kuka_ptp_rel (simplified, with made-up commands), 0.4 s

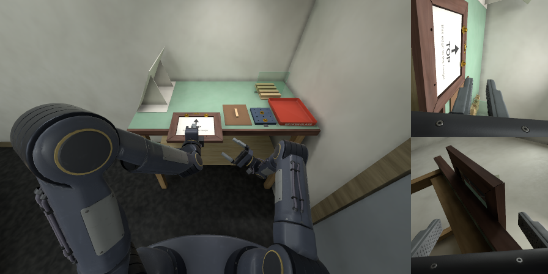R joints 15 79 -15 74 -74 -102 -52, 594 -131 807, 44 82 36, 10 -44 89, 110. L joints -44 32 -14 124 42 -53 59, 541 49 996, 97 -1 -22, 22 0 97, 19. Torso joints 435. Base. Head 0 46. Camera 54 -1 1450, 69 0 -72, 0 -100 0

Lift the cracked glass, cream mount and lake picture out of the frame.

R: PTP_REL {A1 -2.32, A2 12.20, A3 8.27, A4 -15.40, A5 -1.38, A6 0.50, A7 7.26}
L: PTP_REL {A1 4.52, A2 8.64, A3 0.47, A4 -0.69, A5 -6.88, A6 -5.13, A7 8.44}
SET_torso({t1 1.6})
